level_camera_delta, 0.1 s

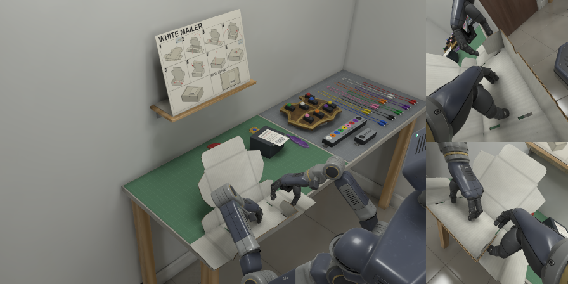R 261 1122 1203, -25 96 -8, -85 -18 50, 52, tips 14 13 124, 23 80 126, 6 80 125, -10 40 66, -21 39 59. L 134 1174 1127, 0 100 2, -74 1 -67, 77, tips 15 1 124, 23 -92 125, 6 -91 124, -10 -40 65, -22 -39 59. Base. Camera 1952, 0 58 81, 100 -1 0

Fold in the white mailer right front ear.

R486504481498500484499t501501500i500499500m500500500r500500499l500500500 L500515498499500498499t500498500i500499500m501498501r500500500l500500500
